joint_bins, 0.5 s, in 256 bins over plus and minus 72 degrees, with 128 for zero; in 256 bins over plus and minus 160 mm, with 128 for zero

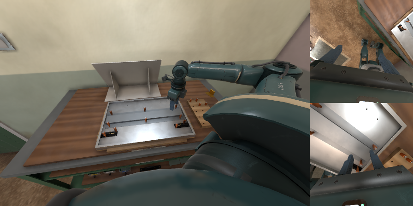R joints 82 87 -86 119 86 -85 14, 355 -401 95, 2 -1 -100, 30 -95 2, 49. L joints 150 55 -113 111 -50 105 -126, 333 249 372, 0 0 -100, 0 -100 0, 110. Torso joints 394. Base. Head -39 42. Camera 95 -53 488, 58 -47 -67, -63 -78 0

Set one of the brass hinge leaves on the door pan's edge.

135 155 120 132 130 131 56 113 128 128 128 127 128 128 128 255 126 128 128 128 128 128
